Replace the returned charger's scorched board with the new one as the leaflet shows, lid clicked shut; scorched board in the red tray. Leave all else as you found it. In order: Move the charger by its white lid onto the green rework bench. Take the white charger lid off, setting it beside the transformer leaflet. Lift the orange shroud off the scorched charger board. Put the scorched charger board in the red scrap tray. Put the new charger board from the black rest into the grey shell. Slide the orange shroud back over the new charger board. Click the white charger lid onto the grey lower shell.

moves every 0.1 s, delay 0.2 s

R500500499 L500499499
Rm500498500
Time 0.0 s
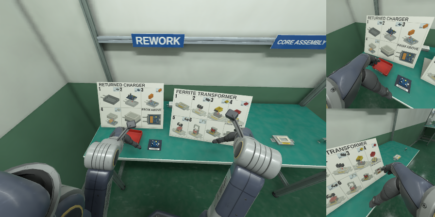C542 R563605327481583552592497539096t515488623i521606624m504606625r487607622l472604602e526630255 L461620334539585535566500425096t515512623i521394624m504394625r487393622l472396602e447637247 E513543

Ri498500500m500481499r500489501l500498501 L500500499
Ri496500500m500456485r500458494l502476507
Ri495500500m502444462r502436467l506446496
Rm502458456r503448447l507438468
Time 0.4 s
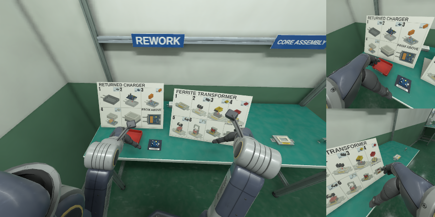C542 R563605327481583552592497539092t515488623i519606624m504585623r487591622l472598605e526630254 L461620334539585535566500425096t515512623i521394624m504394625r487393622l472396602e447637247 E513543

Ri498500500m502481468r502475456l504461454
Rl502488462
Rm500499493
Rm500500495r500501495l501500494
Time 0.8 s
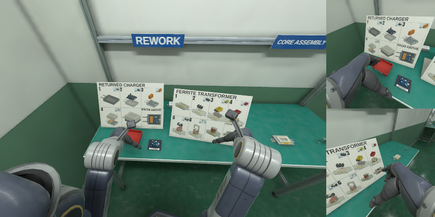C542 R563605327481583552592497539072t515488623i516605624m506544579r490539571l478539565e526630255 L461620334539585535566500425096t515512623i521394624m504394625r487393622l472396602e447637247 E513543

Rr500500498l500500498 E491502
Rr500500498 E467508
Rr500500498 E434517
Rr500500498 E402526
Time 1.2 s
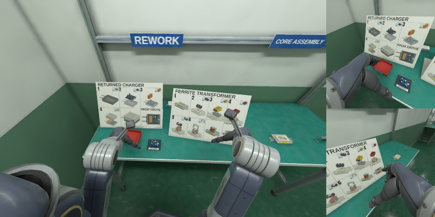C543 R559605330478583551590497543072t515488623i516605624m506544574r490539568l479539560e525630256 L457620332537585536570500428096t515512623i521394624m504394625r487393622l472396602e446636245 E511543

Rr500501499 E378532
Rr500501499 E366535
E369534
R501499499 E387529
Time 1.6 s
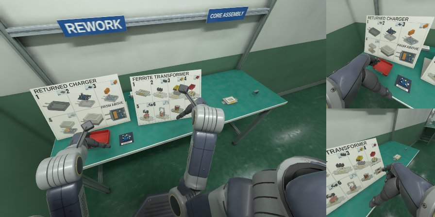C551 R500603349455583532553497585072t515488623i516605624m506544574r490540566l478539560e510628269 L412618297512585550597500476096t515512623i521394624m504394625r487393622l472396602e449634218 E479552

E417521
hold
hold
hold
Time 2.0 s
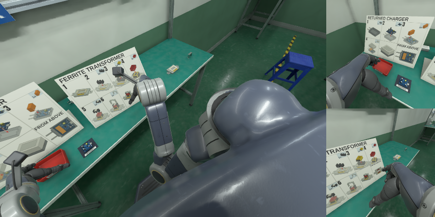C556 R462602345447583515522497597072t515488623i516605624m506544574r490540566l478539560e498627272 L396616267495585552600500510096t515512623i521394624m504394625r487393622l472396602e458633204 E459557

hold
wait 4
R500499500500500501500
R499497500500500502500
R499494501500501503500e498500504
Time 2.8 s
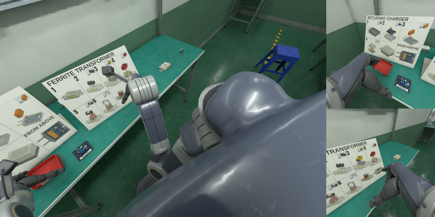C557 R459602344446583514520497598072t515488623i516605624m506544574r490540566l478539560e497626272 L396616264494585552599500512096t515512623i521394624m504394625r487393622l472396602e459633203 E458557

R497491503501502505500e498500506
R496489504501502506500e498500507
R495487504501502508500e496499509
R495484505501502510500e496499510
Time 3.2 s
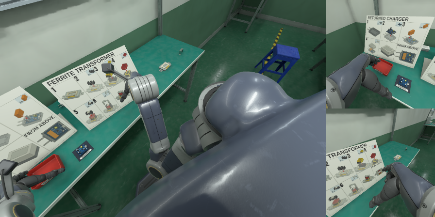C557 R458599345442580515522497598072t515488623i516605624m506544574r490540566l478539560e496626275 L396616264494585552599500512096t515512623i521394624m504394625r487393622l472396602e459633203 E458557

R494481506502502511500e496498512
R494478507502502512500e496498515
R494476507502502513500e496498517
R495474507502503513500e496498518
